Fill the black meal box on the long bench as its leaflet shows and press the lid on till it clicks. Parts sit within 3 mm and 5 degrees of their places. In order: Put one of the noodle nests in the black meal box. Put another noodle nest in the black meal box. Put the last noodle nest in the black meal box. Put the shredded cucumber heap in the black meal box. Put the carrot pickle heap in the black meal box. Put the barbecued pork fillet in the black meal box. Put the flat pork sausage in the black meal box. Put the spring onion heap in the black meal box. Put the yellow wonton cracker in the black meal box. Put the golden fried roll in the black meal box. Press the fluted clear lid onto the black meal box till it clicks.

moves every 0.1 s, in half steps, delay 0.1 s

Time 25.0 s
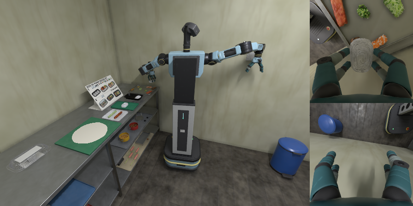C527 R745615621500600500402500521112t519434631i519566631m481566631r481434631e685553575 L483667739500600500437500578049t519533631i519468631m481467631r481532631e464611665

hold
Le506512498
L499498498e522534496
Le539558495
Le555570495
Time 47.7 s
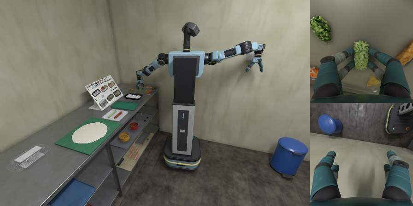C527 R745615621500600500402500521112t519434631i519566631m481566631r481434631e685553575 L441694738500600500400500501031t519523630i519476630m481476630r481523631e472616671

L491424485500506500500
L483408465500512500500e449488438
L469414438500516500500e440484420
L457428412499518498500e439480406
L449452395499518498500e446478398
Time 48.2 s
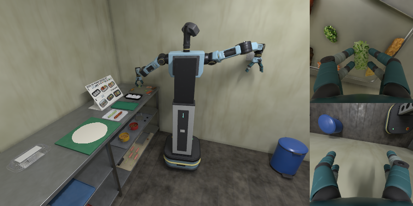C527 R745615621500600500402500521112t519434631i519566631m481566631r481434631e685553575 L439681733499600501400499506031t519523630i519476630m481476630r481523631e464615661

L443470387499520498500e457480396
L440484384499520498500e471488401
L438492381499520498500e483494404
L437496380497518500500e493500409
L437498380498518501500
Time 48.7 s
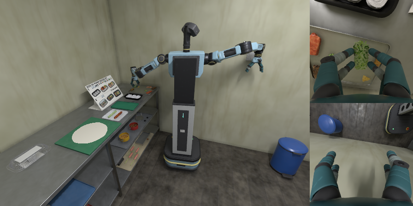C527 R745615621500600500402500521112t519434631i519566631m481566631r481434631e685553575 L427674711500600501402500520031t519523630i519476630m481476630r481523631e456612640

L437502380498518501500
L439506383498518501500
L444512392498516501500
L451520404498514501500
L462528425498512501500
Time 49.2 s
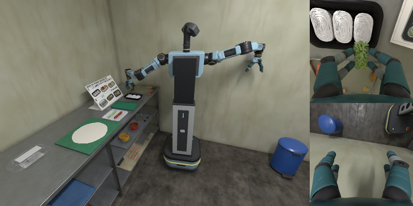C527 R745615621500600500402500521112t519434631i519566631m481566631r481434631e685553575 L414675686500600501406500533031t519523630i519476630m481476630r481523631e457612622

L472534448498510501500
L485528471
hold
hold
hold
